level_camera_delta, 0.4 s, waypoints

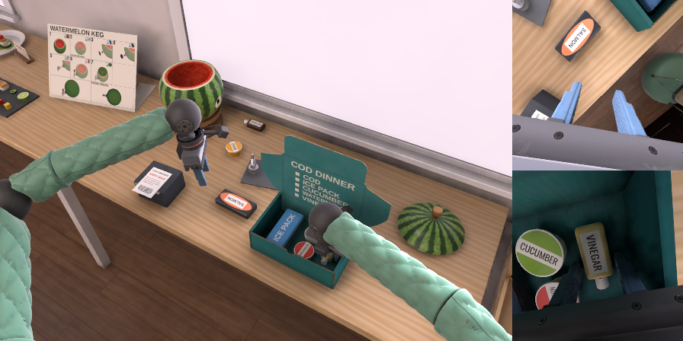R 158 1072 694, 11 98 17, 85 -1 -53, 47. L -187 875 832, 11 99 -1, -4 -1 -100, 45. Base. Camera 1095, -3 72 69, 100 5 0

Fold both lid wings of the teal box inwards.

R500414497500496500500 L568479527499522497491 B500500500
